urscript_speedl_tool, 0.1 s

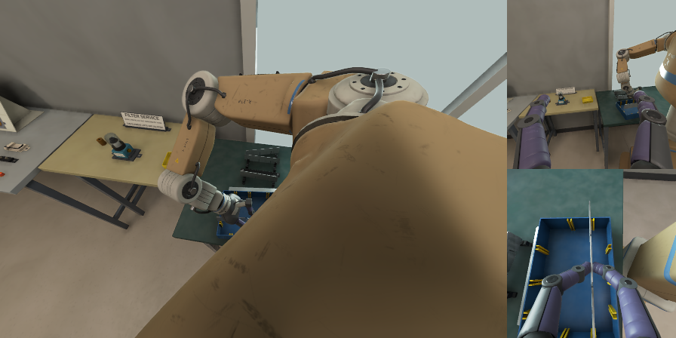R 1 596 192, 59 80 -1, -8 4 -100, 0, tips 0 -6 145, 0 6 146. L -467 205 -197, 22 7 97, 97 3 -22, 126, tips 0 75 146, 0 -74 147. Base. Head -58 56. Camera 709, 0 83 56, 100 0 0

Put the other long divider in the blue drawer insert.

speedl(in_tool([0.006, 0.007, -0.006, -0.12, -0.06, 0.02]), a=5) # right
rq_move(254) # right
set_thumb([0.000, 0.000, 0.000]) # right
set_index([0.000, 0.000, 0.000]) # right
speedl(in_tool([0.000, 0.000, 0.000, 0.00, 0.00, 0.00]), a=5) # left
rq_move(0) # left
set_thumb([0.000, 0.000, 0.000]) # left
set_index([0.000, 0.000, 0.000]) # left
set_base([0.000, 0.000, 0.00])
set_head([0.00, 0.00])
